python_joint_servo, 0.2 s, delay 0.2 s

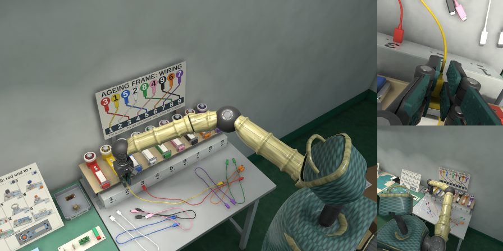R joints 102 1 62 62 112 71 -113, 885 164 144, 5 0 -100, 20 98 1, 12. Torso joints 669. Camera -11 711 1464, 49 -54 -68, -73 -69 2
arm.servo_j([1.783, 0.009, 1.083, 1.091, 1.959, 1.232, -1.964])
arm.gripper.move(0.012)
torso.move(0.669)

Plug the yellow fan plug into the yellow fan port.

arm.servo_j([1.783, 0.008, 1.083, 1.090, 1.959, 1.232, -1.963])
arm.gripper.move(0.026)
